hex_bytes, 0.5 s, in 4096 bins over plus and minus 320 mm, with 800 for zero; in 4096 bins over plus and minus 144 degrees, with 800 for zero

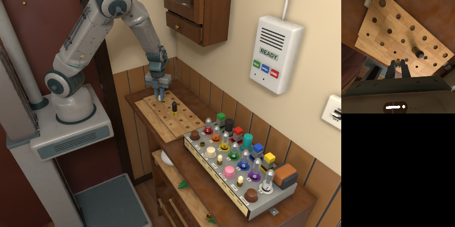R -83 677 1011, 0 100 0, 93 0 -36, 15. Base. Camera 776, -3 61 79, 100 5 0

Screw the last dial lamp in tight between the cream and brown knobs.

5C1A8C75B8017FB599E84800800800
